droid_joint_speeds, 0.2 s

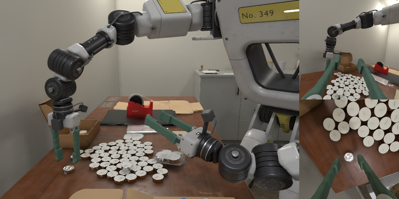R joints 112 25 -125 46 -58 21 89, 694 -414 56, 0 0 -100, -50 87 0, 54. L joints 75 18 -100 80 29 31 -123, 511 -150 220, 11 -96 26, -99 -13 -3, 54. Torso joints 462. Camera 972 341 439, -64 -73 -23, -75 66 -1

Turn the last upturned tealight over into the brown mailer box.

[-0.03, -0.02, 0.00, -0.04, 0.02, 0.01, -0.01, 0.57, 0.00, 0.00, 0.00, 0.00, 0.00, 0.00, 0.00, 0.57, 0.000]
